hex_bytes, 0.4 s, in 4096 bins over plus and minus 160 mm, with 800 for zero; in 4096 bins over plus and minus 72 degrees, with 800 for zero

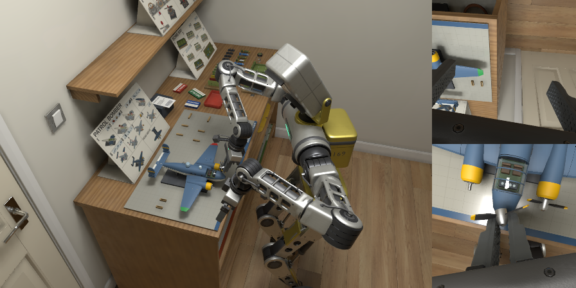R 5 1098 1062, -34 94 -2, -12 -2 99, 12. L 9 957 751, -30 94 16, -47 0 -89, 110. Base. Camera 1228, -2 67 74, 100 3 0

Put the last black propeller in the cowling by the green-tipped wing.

7E156CAC06F19CD9FDFFF800800800800800800000800800800
